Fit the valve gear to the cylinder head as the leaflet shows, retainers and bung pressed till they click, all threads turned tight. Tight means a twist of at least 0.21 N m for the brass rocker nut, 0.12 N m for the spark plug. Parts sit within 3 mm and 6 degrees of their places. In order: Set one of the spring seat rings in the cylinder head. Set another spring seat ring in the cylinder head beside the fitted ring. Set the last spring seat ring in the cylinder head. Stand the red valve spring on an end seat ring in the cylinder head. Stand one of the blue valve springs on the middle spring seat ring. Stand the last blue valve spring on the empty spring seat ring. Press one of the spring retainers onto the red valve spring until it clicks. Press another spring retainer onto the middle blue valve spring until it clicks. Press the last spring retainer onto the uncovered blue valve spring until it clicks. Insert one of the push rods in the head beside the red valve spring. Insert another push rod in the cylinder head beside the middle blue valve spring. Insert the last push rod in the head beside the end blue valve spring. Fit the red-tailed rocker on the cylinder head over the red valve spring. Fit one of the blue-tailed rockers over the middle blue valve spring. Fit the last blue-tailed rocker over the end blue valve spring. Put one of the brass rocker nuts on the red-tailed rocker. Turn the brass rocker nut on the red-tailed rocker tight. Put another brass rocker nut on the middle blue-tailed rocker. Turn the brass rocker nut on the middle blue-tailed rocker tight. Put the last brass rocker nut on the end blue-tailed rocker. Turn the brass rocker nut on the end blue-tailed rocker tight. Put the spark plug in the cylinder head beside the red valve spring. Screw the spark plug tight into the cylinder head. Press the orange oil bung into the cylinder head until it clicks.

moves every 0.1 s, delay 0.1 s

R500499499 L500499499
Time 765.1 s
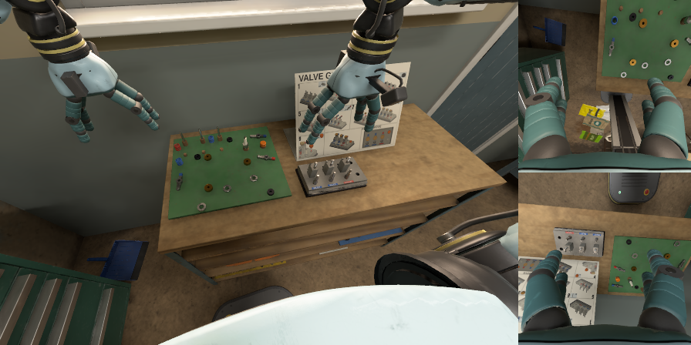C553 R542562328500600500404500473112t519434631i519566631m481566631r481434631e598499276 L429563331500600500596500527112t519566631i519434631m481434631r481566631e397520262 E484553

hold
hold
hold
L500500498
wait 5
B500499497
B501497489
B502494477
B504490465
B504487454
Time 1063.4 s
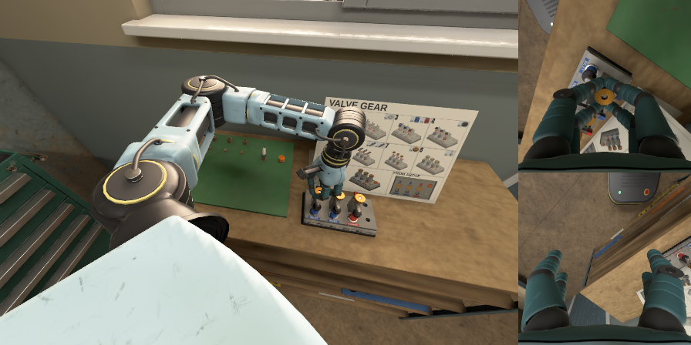C550 R604563230500600500438500578112t519434631i519566631m481566631r481434631e578500158 L545612327500600500489500599000t519506630i519493630m481493630r481507630e471554349 E551550

L499499500500582500500
L499499500500582500500e501498500
L499499500500583500500
L499499500500583499500
L499499500500583499500
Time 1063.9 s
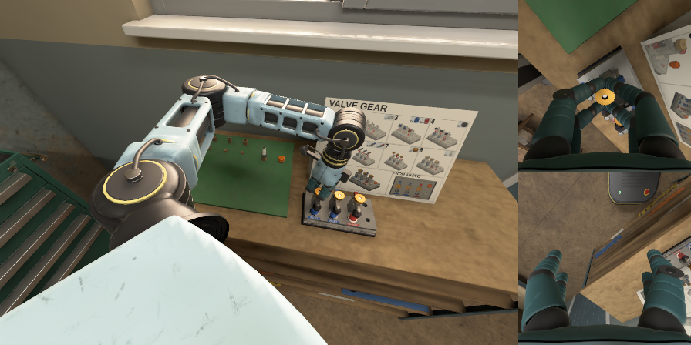C550 R604564230500600500438500578112t519434631i519566631m481566631r481434631e578500158 L545612327500600500585500553000t519506630i519494630m481494630r481507630e472554349 E551550

L499499500500582499500e501496500
L499499499500582500500
L499499499500582500500
L499499499500582500500
L499499499500583500500
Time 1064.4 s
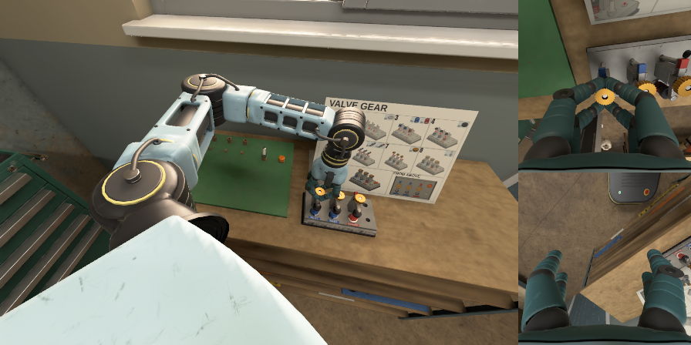C550 R604563230500600500438500578112t519434631i519566631m481566631r481434631e578500158 L545612327500600499585500448000t519506630i519494630m481494630r481507631e472553349 E551550

L499499499500583499500
L499499499500583500500
L498499499500582500500e501498500
L498499499500582500500
L498499499500582500500
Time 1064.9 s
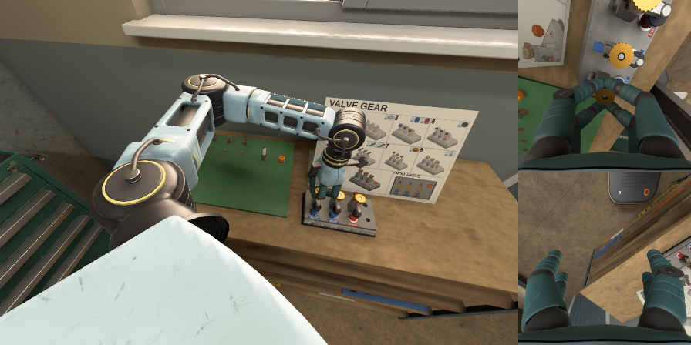C550 R604563230500600500438500578112t519434631i519566631m481566631r481434631e578500158 L545612327500600500490500401000t519506629i519493630m481494630r481507631e472553349 E551550

L498499499500583500500
L498499499500583500500e501498500
L498499499500583500500
L498499499500582500500
L498499499500578500500
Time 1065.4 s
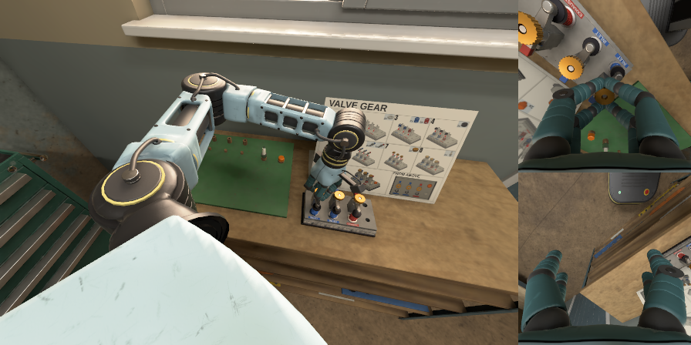C550 R604564230500600500438500578112t519434631i519566631m481566631r481434631e578500158 L545612327500600500410500456000t519506629i519493630m481494630r481507630e472553349 E551550

L498499499500557500500
L499499499500534500500
hold
hold
hold
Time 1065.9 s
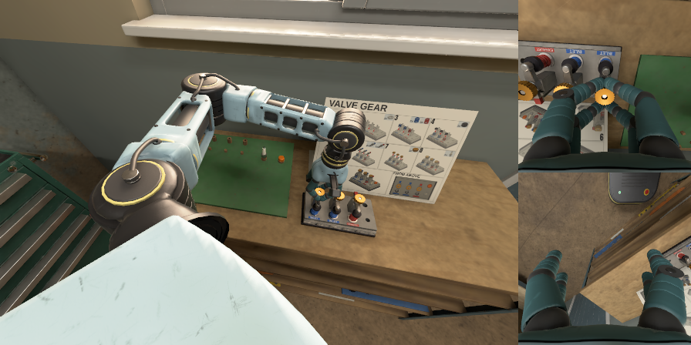C550 R604564230500600500438500578112t519434631i519566631m481566631r481434631e578500158 L545612327500600500401500516000t519506629i519493630m481494630r481507630e472553349 E551550

hold
L498499500500499500500m500508496
L498499500500495500500t499499499i500506497m500504497r500495497
L498499500500475500500t499505501i500498500m500497500r500503500e501498500
L498499499500453500500t499509502i500492501m500492501r500508501
L499499499500436500500t500509502i500491501m500492501r500509501
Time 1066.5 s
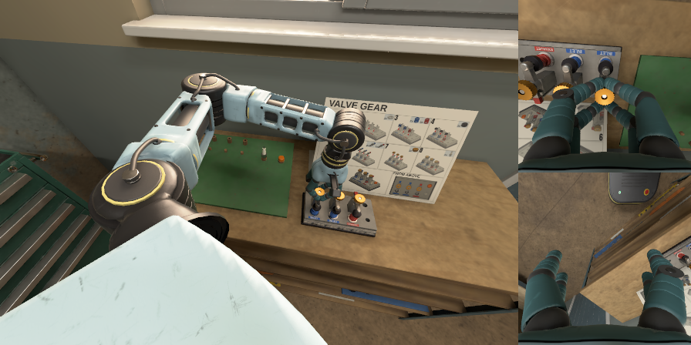C550 R604564230500600500438500578112t519434631i519566631m481566631r481434631e578500158 L545612327500600500400500505000t519508630i519493630m481491630r481507630e472553349 E551550

L499499500500428500500t500507501i500491501m500493501r500509501
L499499500500425500500t500503500i500494500r500505500e501500500
L499499500500424500500i500498500m500499500r500501500
L499499499500423499500t500499500i500501500
L499500499500423499500
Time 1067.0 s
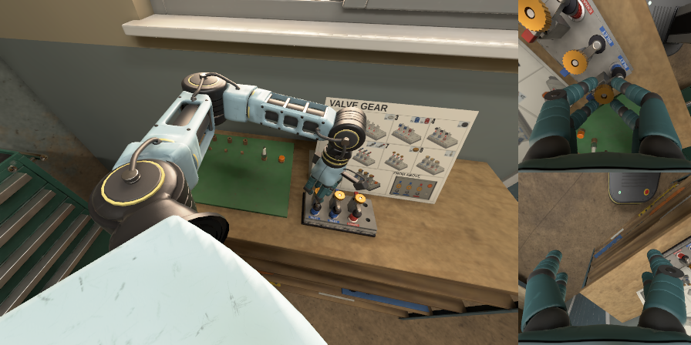C550 R605563230500600500438500578112t519434631i519566631m481566631r481434631e578500159 L545612327499600500440499420017t518516631i519483631m481484631r481516631e472553349 E551550

L499500499500423499500
L499500500500424500500e501498500
L499499500500424500500
L500499500500424500500
L500499499500423500500
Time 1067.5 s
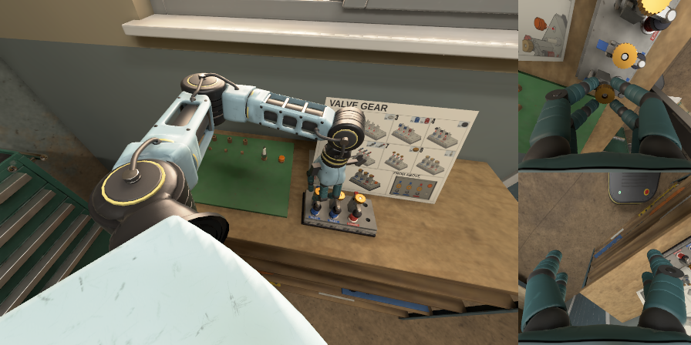C550 R605563230500600500438500578112t519434631i519566631m481566631r481434631e578500159 L545612327500600500539500408014t518515631i519485631m481484631r481516631e472553349 E551550

L499500499500423500500
L499500499500423500500
L499500499500424500500
L499499499500424500500
L499499500500424500500e501498500
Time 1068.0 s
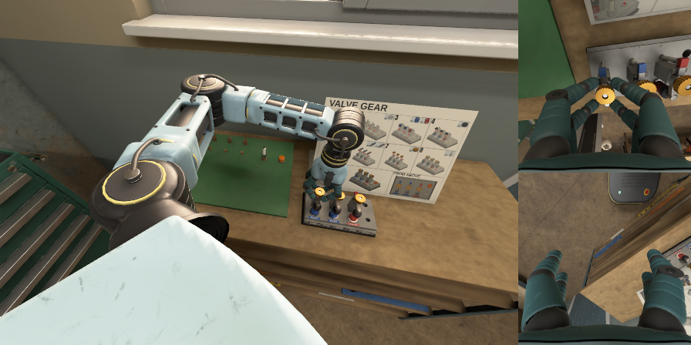C550 R605563230500600500438500578112t519434631i519566631m481566631r481434631e578500159 L545612327500600500599499487014t518515631i519485631m481484631r481516631e471554349 E551550

L499499500500423500500
L499500500500423500500
L499500499500423500500
L499500499500423500500
L500499499500424500500
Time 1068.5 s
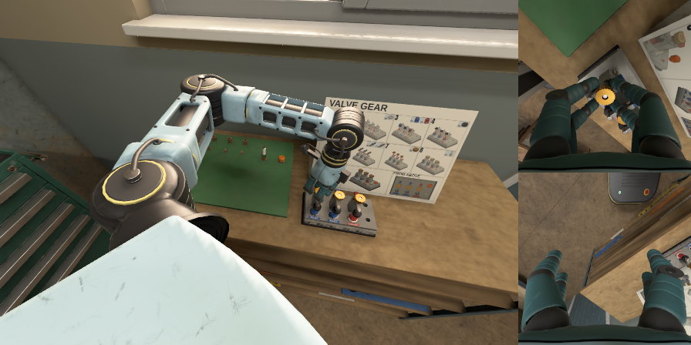C550 R605563230500600500438500578112t519434631i519566631m481566631r481434631e578500159 L545612327501600500561500579014t518515631i519485631m481484631r481516631e471554349 E551550

L500499499500424500500
L499499500500424500500e501500500
L499500500500423500500
L499500500500423500500
L499500499499427500500
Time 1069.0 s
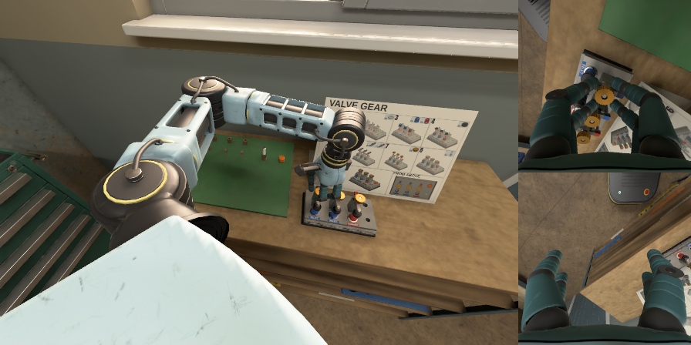C550 R605563230500600500438500578112t519434631i519566631m481566631r481434631e578500159 L545612327500600501462499593014t518515631i519485631m481484631r481516631e472555349 E551550

L499499499499447500500
L499499499500469500500
hold
hold
hold
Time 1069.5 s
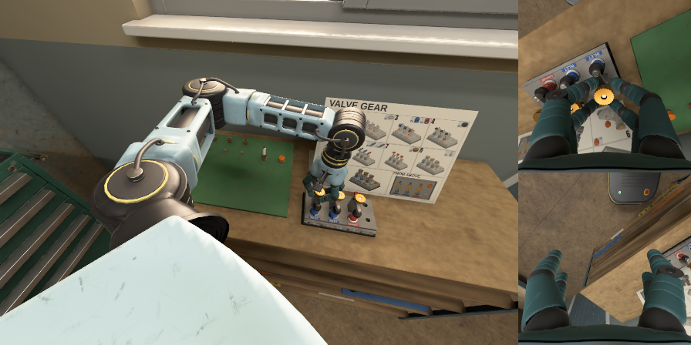C550 R605563230500600500438500578112t519434631i519566631m481566631r481434631e578500159 L545612327500600500418500557014t518515631i519485631m481484631r481516631e472556349 E551550

hold
Lt500495500i500505500m500505500r500495500
L499500500500501500500
Lt500495500i500506500m500505500r500495500
Lt500495500i500506500m500505500r500495500
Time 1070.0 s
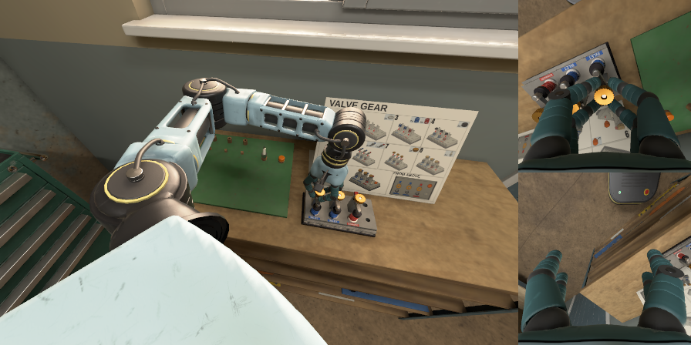C550 R605563230500600500438500578112t519434631i519566631m481566631r481434631e578500159 L545612327500600500418499557007t518511631i519488631m481487631r481512631e472556349 E551550

L499500499500501500500t500495500i500506500m500505500r500495500
L499499499500505500500t500495500i500506500m500501500r500495500
L499499499500526500500t500499499i500503499m500502499
L499500500500549500500t500497498i500506497m500507497r500494497e501497500
L499500499500568500500t500494497i500511494m500511495r500490495
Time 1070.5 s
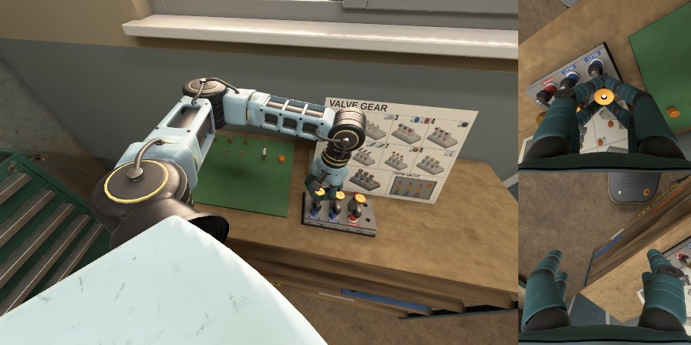C550 R604563230500600500438500578112t519434631i519566631m481566631r481434631e578500158 L545612327500600500433499574000t519507631i519492632m481490631r481508632e472555349 E551550

L499500499500577500500t500494497m500511495
L499499499500581500500t500494497i500512494m500511495r500489495
L499499499500582500500
L499499499500582500500t500494498e501498500
L498499499500582500500
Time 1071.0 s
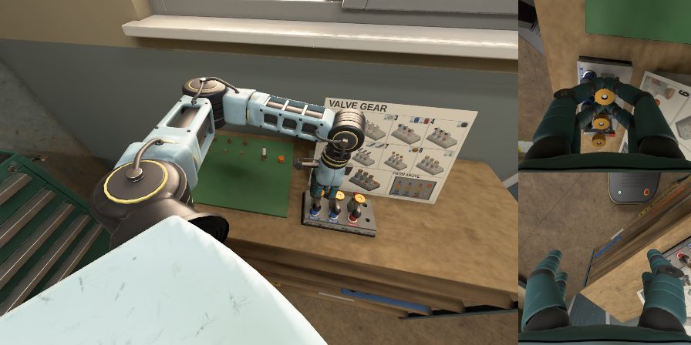C550 R604564230500600500438500578112t519434631i519566631m481566631r481434631e578500158 L545613327500600500533500595000t519505630i519493631m481494630r481507631e471555349 E551550

L498499500500583500500
L498499500500583500500m500509496
L499499500500583500500
L499499500500582500500e502497500
L499499500500582500500t499494497i500512495
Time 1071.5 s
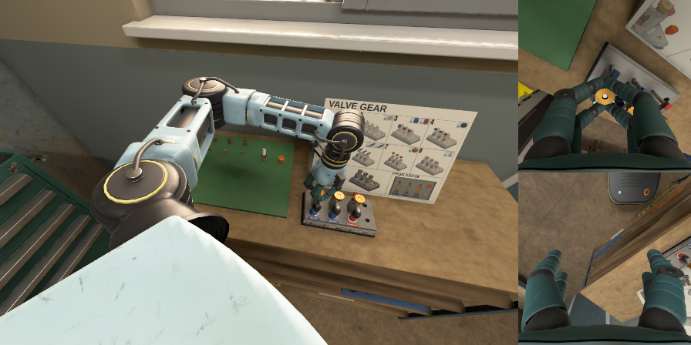C550 R604564230500600500438500578112t519434631i519566631m481566631r481434631e578501159 L545613327500600500597500522000t519505630i519493631m481496629r481505630e471555349 E551550

L499499500500582500500
L499499500500582500500
L499499500500583500500
L499499499499583500500e502497500
L499499499499583500500
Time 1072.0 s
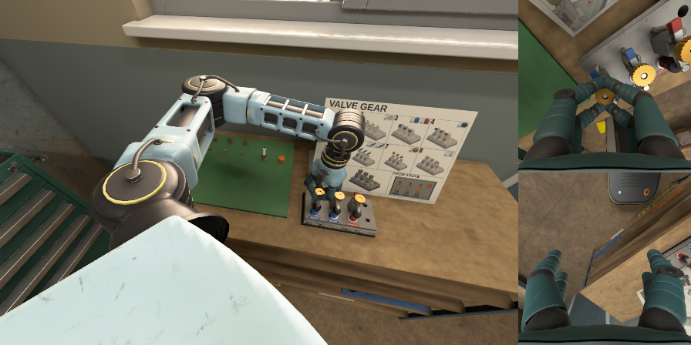C550 R604564230500600500438500578112t519434631i519566631m481566631r481434631e578500158 L545613327500600500554500416000t519505630i519493631m481497629r481504630e472554349 E551550

L499499499499582500500
L499499499500582500500
L499499499500582500500
L499499499500583500500
L499499499500583500500e502497500
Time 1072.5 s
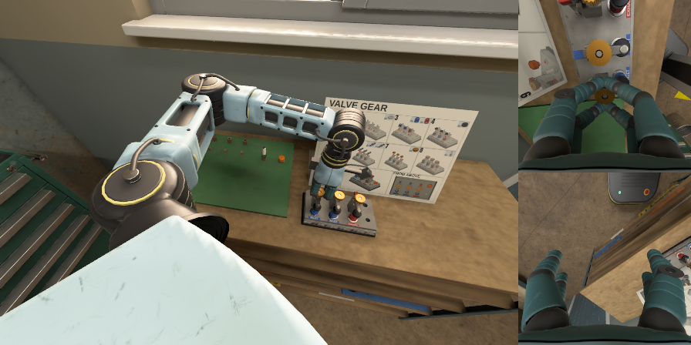C550 R604563230500600500438500578112t519434631i519566631m481566631r481434631e578500158 L545613327500600500458500409000t519505630i519493631m481497629r481504630e472553349 E551550

L498499499500583500500
L498499499500582500500
L498499499500578500500
L498499499500557500500
L498499499500534500500
